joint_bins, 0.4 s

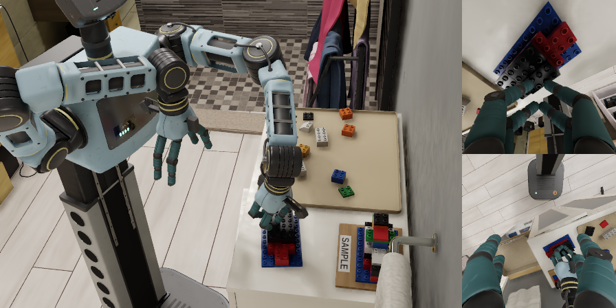R joints 157 29 -124 117 -36 77 153, 338 -86 285, 0 0 -100, 0 100 0, 112, tips 19 -66 131, 19 66 131, -19 66 131, -19 -66 131. L joints 96 7 -108 67 -67 88 -47, 475 21 73, -25 7 -96, -23 -97 -1, 14, tips 19 15 130, 19 -15 131, -19 -7 128, -19 7 128. Torso joints 796. Base. Camera 984 -759 1062, -47 61 -64, 83 55 -8

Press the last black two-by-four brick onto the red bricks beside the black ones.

127 128 128 127 128 128 127 255 128 128 128 128 128 128 128 128 128 128 128 128 123 127 126 126 125 123 127 0 128 128 128 128 128 128 128 128 128 128 128 128 128 128 128 128
